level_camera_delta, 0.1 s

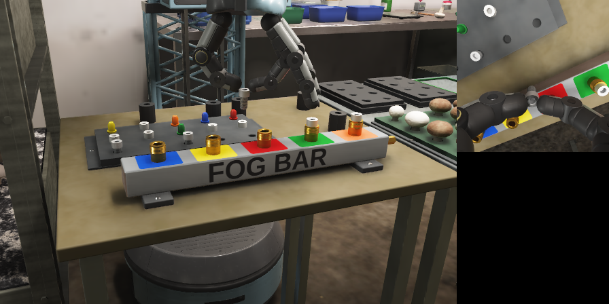R 27 168 649, 0 100 0, 98 0 -18, 9, tips 0 -18 158, 30 104 171, 0 15 160, -30 102 173. Camera 293, 0 39 92, 100 0 0

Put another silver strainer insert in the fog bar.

R522494462499502500491t500504498i500496502m500495498r500498501
